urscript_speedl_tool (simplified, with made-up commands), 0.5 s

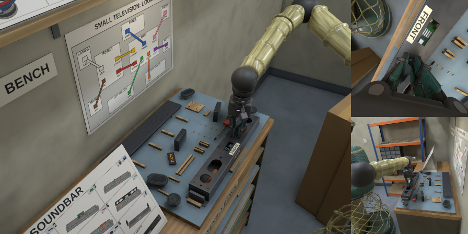R 229 809 927, 0 100 0, -95 0 30, 15. Base. Camera 897, 0 62 78, 100 1 0

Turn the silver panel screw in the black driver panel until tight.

speedl(in_tool([0.010, 0.018, 0.000, 0.01, 0.00, -1.92]), a=5)
rq_move(221)
set_base([0.000, 0.000, 0.000])
